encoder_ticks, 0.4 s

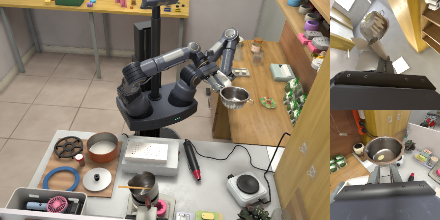R joints -13 41 76 93 82 -84 72, 445 120 353, 84 24 -49, 31 -95 7, 33. L joints 100 37 85 143 109 72 125, 375 221 329, 63 -43 65, -6 81 59, 2. Torso joints 360. Base. Camera 1347 -624 1165, -68 35 -65, 43 90 3
1903,2514,2909,3104,2981,1098,2869,33,3186,2465,3013,3673,3287,2865,3475,2,360,0,0,2048

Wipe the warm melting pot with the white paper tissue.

1897,2447,2950,3177,2960,1108,2813,20,3115,2448,3027,3647,3369,2846,3453,5,361,0,0,2048
